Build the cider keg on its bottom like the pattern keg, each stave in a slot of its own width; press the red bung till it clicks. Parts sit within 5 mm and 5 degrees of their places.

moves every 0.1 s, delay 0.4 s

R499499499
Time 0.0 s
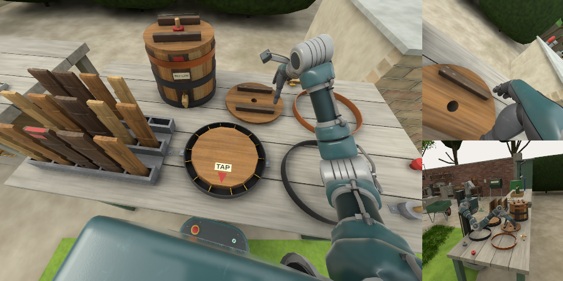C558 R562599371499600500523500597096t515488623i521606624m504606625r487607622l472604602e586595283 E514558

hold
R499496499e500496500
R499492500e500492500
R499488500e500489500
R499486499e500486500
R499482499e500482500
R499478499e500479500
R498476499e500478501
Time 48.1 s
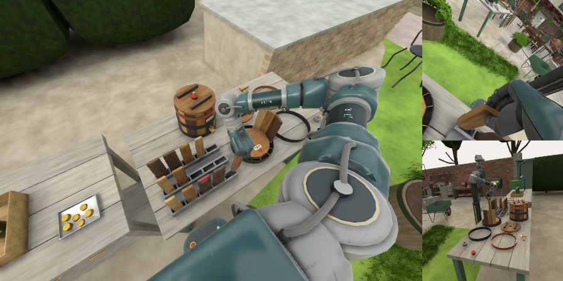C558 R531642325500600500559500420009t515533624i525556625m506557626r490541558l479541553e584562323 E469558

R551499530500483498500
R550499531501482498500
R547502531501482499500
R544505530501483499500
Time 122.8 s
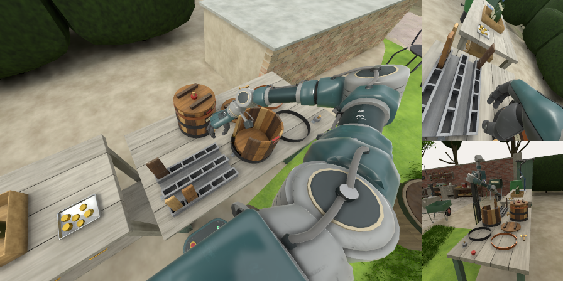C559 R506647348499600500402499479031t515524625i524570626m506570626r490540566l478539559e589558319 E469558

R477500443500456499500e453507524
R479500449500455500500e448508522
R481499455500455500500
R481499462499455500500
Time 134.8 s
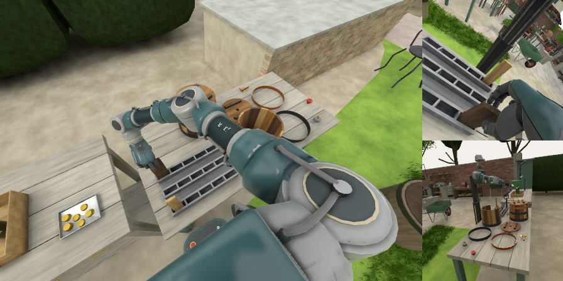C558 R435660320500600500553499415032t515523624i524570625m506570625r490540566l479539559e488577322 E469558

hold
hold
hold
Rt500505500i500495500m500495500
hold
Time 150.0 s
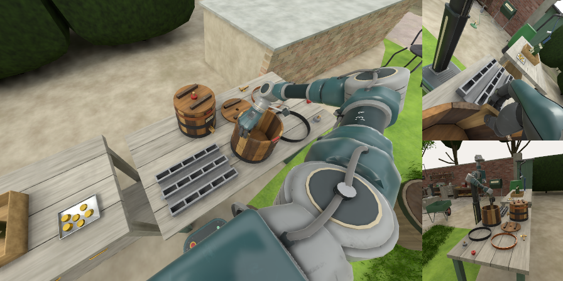C559 R541654355495600499426496433008t516534624i524558625m506557625r490543556l478542551e591559317 E469558

R500499498
hold
hold
hold
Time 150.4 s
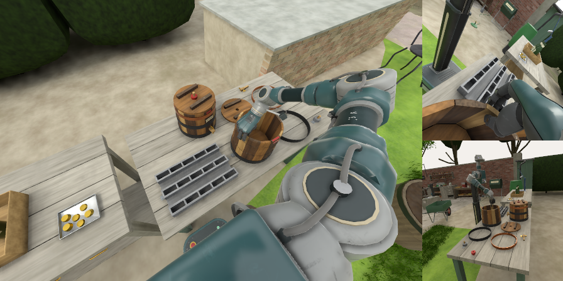C559 R541659355496600499426496433008t516534624i524557625m506557625r490543556l478542551e589561319 E469558

hold
R500498499
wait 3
Rt501511496i499494498m500494497
R499498498t499500500i500499500m500499500
R499497498t500499500i500501500m500501500
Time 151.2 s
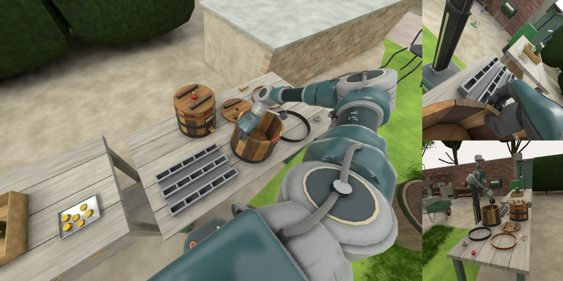C559 R541659355496600499426496433008t516534624i524557625m506557625r490543556l478542551e589561319 E469558

Rt500499500i500502500m500502500
R500497498t500499500i500503500m500502500
R500493499t500498500i500503500m500503500
R500479499t500492500i500509500m500510500r500498504l500498503
R499464498t500493500
R499455498r500498507l501498506
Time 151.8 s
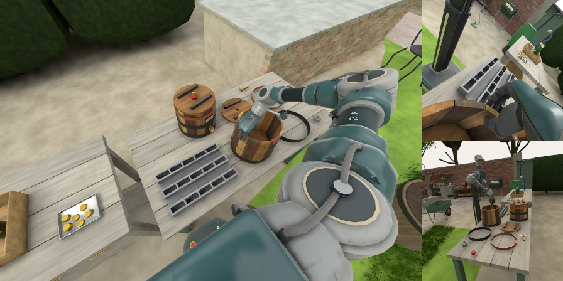C559 R541659355496600499426496433012t516532624i524559625m506558626r490543556l478542551e589561319 E469558

R499457498l500500504
R500473499r500500503l500500503
R499490499t499500500r500500502l500500502
Rr500500502
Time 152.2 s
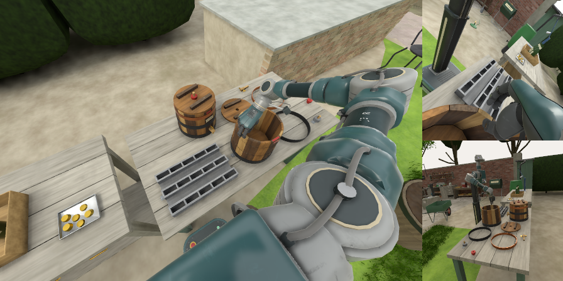C559 R541648355496600499426496433028t516525624i524568625m506568625r490541559l478540553e592558316 E469558

Rl501500502
R500499498r500500502
hold
Rl500499501
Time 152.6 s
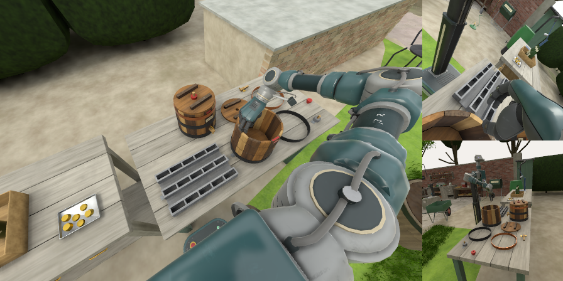C558 R541639355496600499426496433030t515524624i524569625m506569626r490541564l478540557e596556313 E469558

R500499498
R500500498
hold
hold
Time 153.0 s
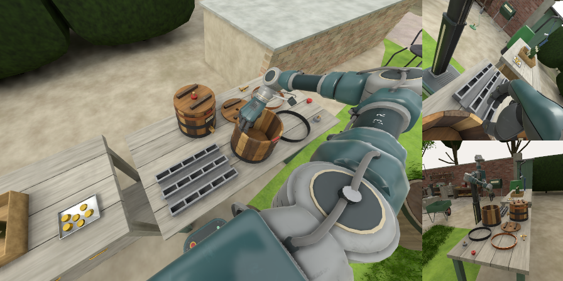C559 R541639355496600499426496433030t515524624i524569625m506569626r490541566l479540559e596556312 E469558

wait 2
B499497501
B498494503
R500499498 B497490505
B496488506
B495485507
B494482508
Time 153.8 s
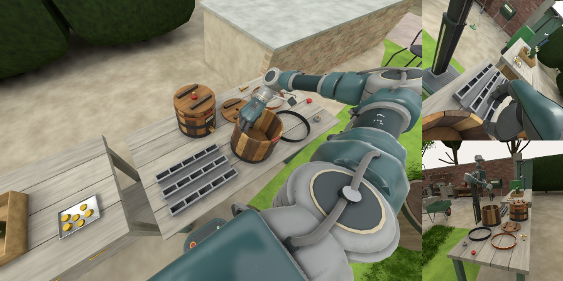C558 R541639355496600499426496433030t515524624i524569625m506569626r490541566l479539560e596556312 E469558

B494479509
B493476511
B492473512
B491470514
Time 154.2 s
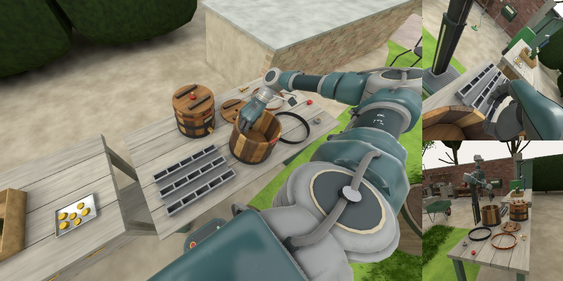C559 R541639355496600499426496433030t515524624i524569625m506569626r490541566l479539560e595556312 E469558

B491468514
B490466516
B489464516
B488461518
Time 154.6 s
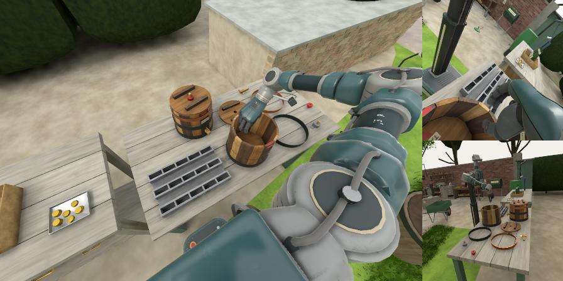C558 R541639355496600499426496433030t515524624i524569625m506569626r490541566l479539560e596556312 E469558

B488459518
B488457520
B488456520
B487455521
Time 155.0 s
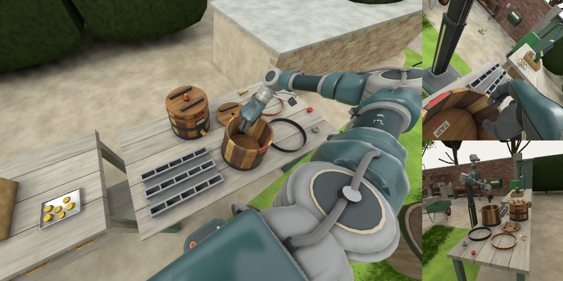C559 R541639355496600499426496433030t515524624i524569625m506569626r490541566l479539560e595556311 E469558

B486454521
B486452522
B486451522
B486450522
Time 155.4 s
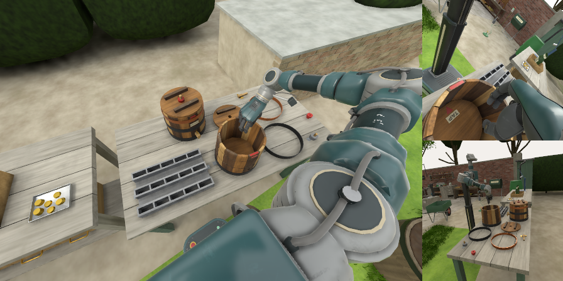C558 R541639355496600499426496433030t515524624i524569625m506569626r490541566l479539560e596556312 E469558

B485450523
B485450523
B485450523
B486449523
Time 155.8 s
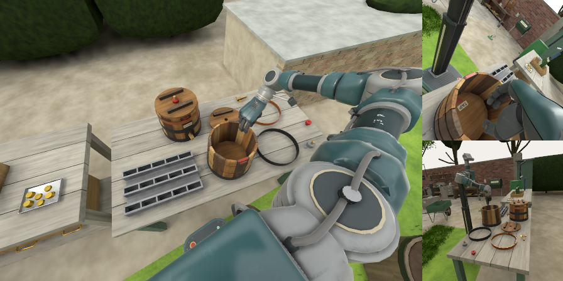C558 R541639355496600499426496433030t515524624i524569625m506569626r490541566l479539560e596556313 E469558

B486449523
B486450523
B485451522
B486452522
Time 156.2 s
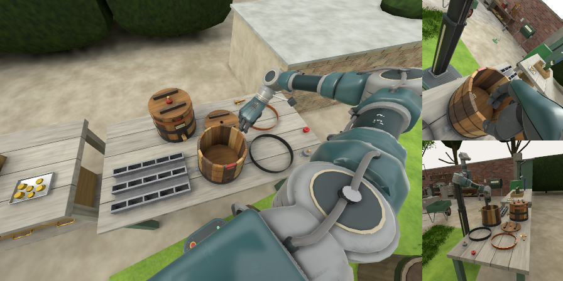C558 R541639355496600499426496433030t515524624i524569625m506569626r490541566l479539560e596556312 E469558

B486453522
B487455521
B487456520
B488457519
